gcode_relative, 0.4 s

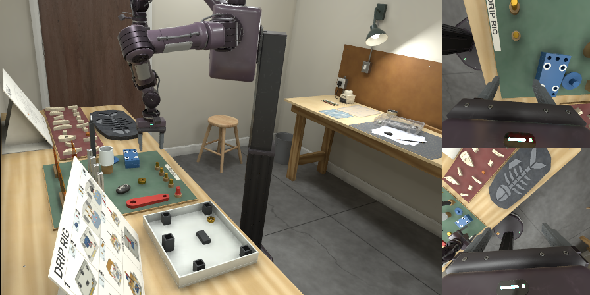R 504 -183 393, 0 0 -100, 0 -100 0, 110. L 344 161 68, 0 0 -100, 89 45 0, 72. Base. Camera -58 1468 655, 8 -92 -39, -99 -12 8

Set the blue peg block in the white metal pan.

T1 G91 G1 X0.0 Y-0.3 Z-0.1
T2 G91 G1 X24.7 Y16.9 Z17.2 A0.0 B0.0 C-0.5 S72.0
